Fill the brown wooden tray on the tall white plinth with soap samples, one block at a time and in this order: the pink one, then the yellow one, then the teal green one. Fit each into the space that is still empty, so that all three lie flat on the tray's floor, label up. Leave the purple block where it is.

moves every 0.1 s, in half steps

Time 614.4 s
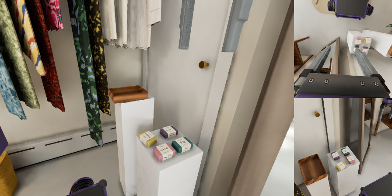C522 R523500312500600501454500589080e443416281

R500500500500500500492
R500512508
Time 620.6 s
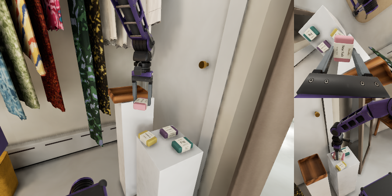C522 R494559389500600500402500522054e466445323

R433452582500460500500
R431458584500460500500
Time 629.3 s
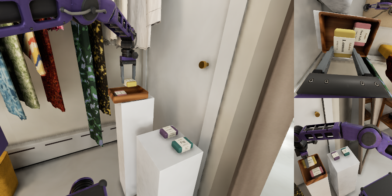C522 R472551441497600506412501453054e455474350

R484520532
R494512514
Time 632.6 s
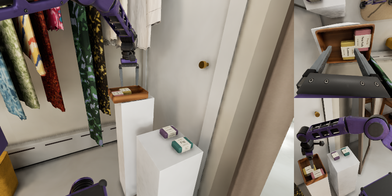C522 R478553429500600506403501478072e458465344

R591506415498546500500
R587516415498546500500
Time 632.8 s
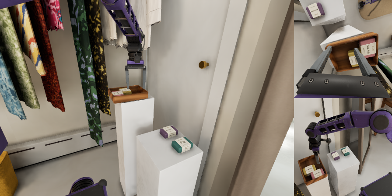C522 R488554420501600505400501495072e463460338

R589522415498546500500
R589528415498544502500
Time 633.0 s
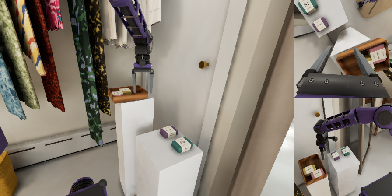C522 R497556410501600504401501512072e467457334

R587532417498544502500
R585538419498546500500
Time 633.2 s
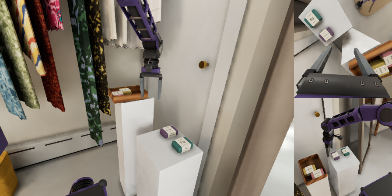C522 R507560401501600504404500529072e471457329

R583544421498546500500
R581550421498544500500
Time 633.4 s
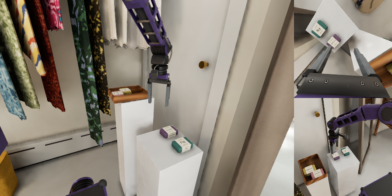C522 R516565393501600503411500545072e475457327

R579556423498544500500
R576562429500544500500
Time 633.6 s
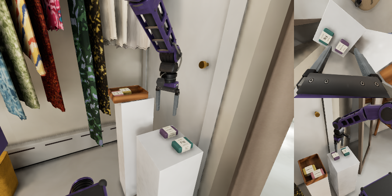C522 R525572385502600502419500559072e478460324

R574572431500544502500
R562574442498544502500
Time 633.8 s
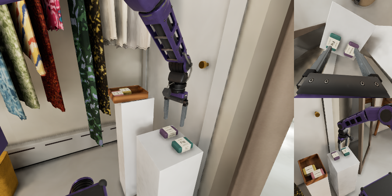C522 R531578379501600502428500569072e483465322

R548572456498544500500
R532562470500540500500
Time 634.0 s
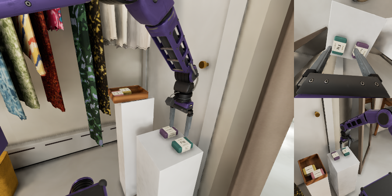C522 R537588373501600501443500582072e486471322

R518550482500534500500
R508534494500522500500
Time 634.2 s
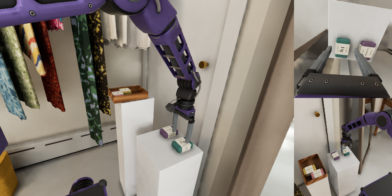C522 R539592372500600501453500588072e487475323

R502514500500510500500
R500502500
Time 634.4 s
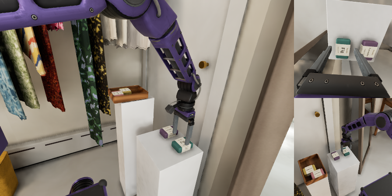C522 R539594371500600501456499590072e488477323

hold
hold
R500516502500498500500
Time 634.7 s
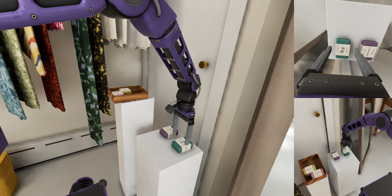C522 R539593372500600501455499590072e488476323

R500532502
R500544502500498500500
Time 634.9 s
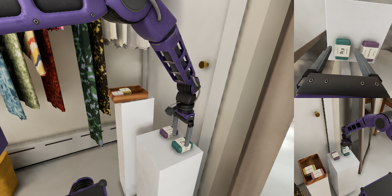C522 R539597372500600501455499589072e488479324

R500546500
R502538502
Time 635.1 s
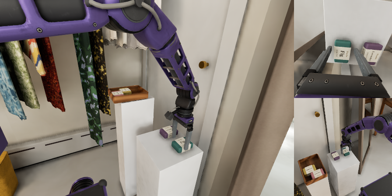C522 R539601372500600501454499589072e489483324

R500524500
R500512500
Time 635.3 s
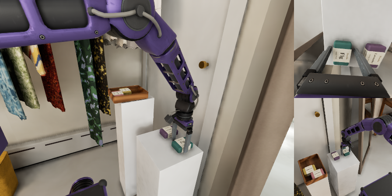C522 R539604372500600501454499589072e489485325

hold
hold
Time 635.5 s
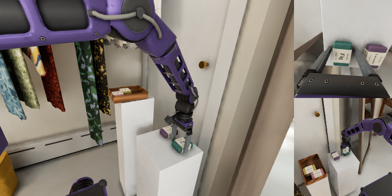C522 R539605372500600501454499589072e489486325

hold
R500500500500500500473
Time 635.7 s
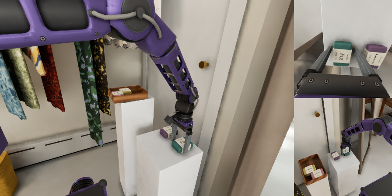C522 R539605372500600501454499589072e489486325

hold
hold
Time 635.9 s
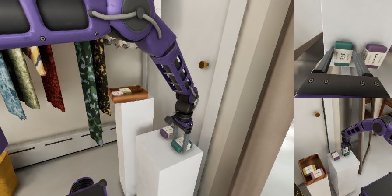C522 R539605372500600501454499589055e489486325

hold
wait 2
R500488500500494500500
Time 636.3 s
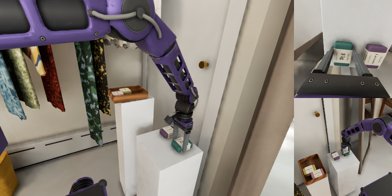C522 R539605372500600501454499589054e489486325

R500466500500482500500
R496442506500472500500
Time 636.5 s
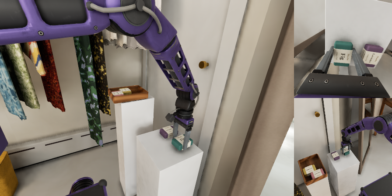C522 R539602372500600501449499586054e489483324

R486426514500462500500
R474416530500456500500
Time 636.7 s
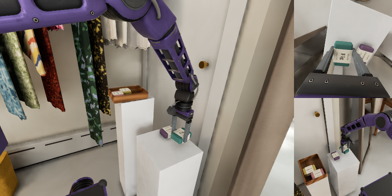C522 R538594373500600501437500578054e488477323

R458412546500456500500
R448412556498456500500
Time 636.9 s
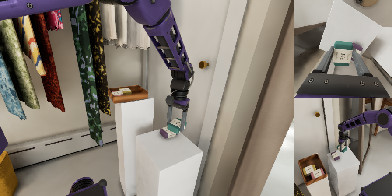C522 R532582380501600501422500563054e485471323

R444416562498454502500
R440424566500454502500e474468510
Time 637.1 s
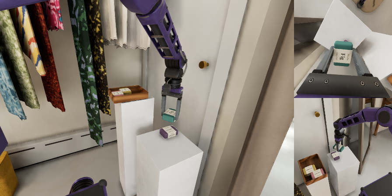C522 R526573387500600500413500549054e482466325

R438428570500456500500e472474514
R435432574500456500500
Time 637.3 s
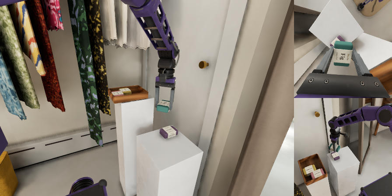C522 R519565394500600500406500533054e479463326

R433438576500456500500
R433444576500456500500
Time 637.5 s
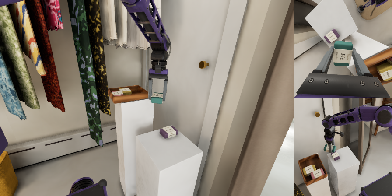C522 R511559403500600500401500517054e475461329

R431448580500456502500
R427456583500456502500
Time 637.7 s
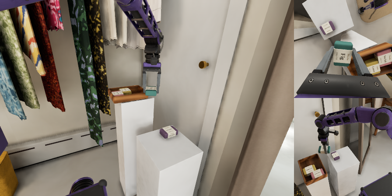C522 R504553412499600500400499500054e471462333

R427468583500454500500
R433480578502454500500
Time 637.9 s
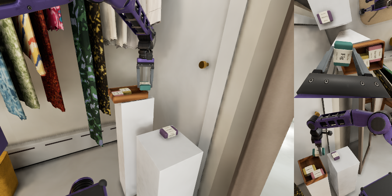C522 R497551418500600500401500487054e467465339

R442496566500456500500
R456508550500460500500
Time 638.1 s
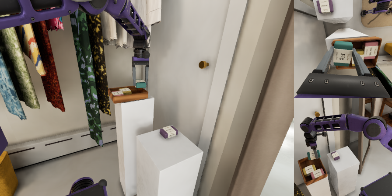C522 R490550427500600500406500467054e463470344

R470522532500466500500
R488520514502478500500
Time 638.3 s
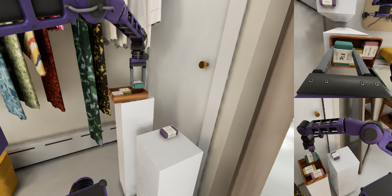C522 R487553430500600500410500456054e461474347

R496510506
hold
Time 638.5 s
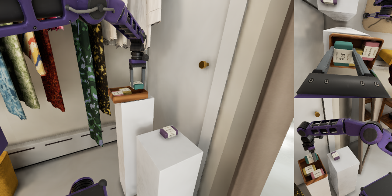C522 R487554430500600501411500454054e461475347

hold
hold
R500506500
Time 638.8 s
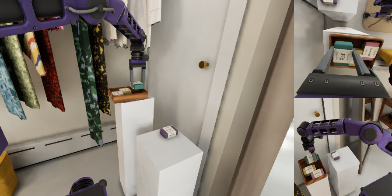C522 R487554430500600501411500454054e461475347

R500516500500498500500
R500532500
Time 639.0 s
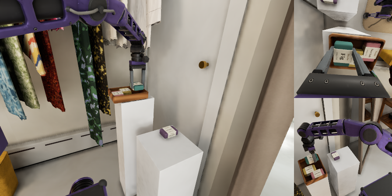C522 R487556430500600501411500454054e461475347

R500542500
R500542500
